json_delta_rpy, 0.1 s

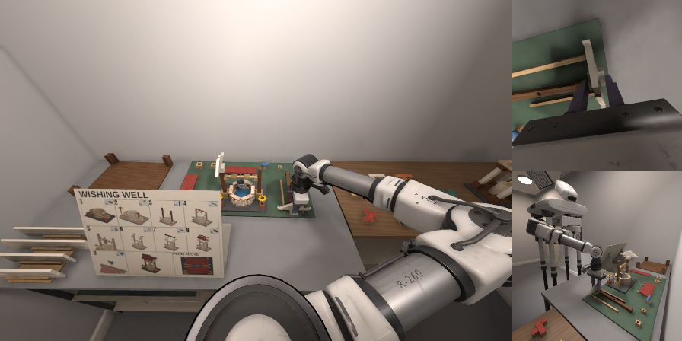R 654 -145 49, 0 1 -100, -100 0 0, 30. Base. Camera 252 2 642, 72 2 -70, 3 -100 0

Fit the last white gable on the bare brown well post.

{"arm": {"grip": 0.00}}
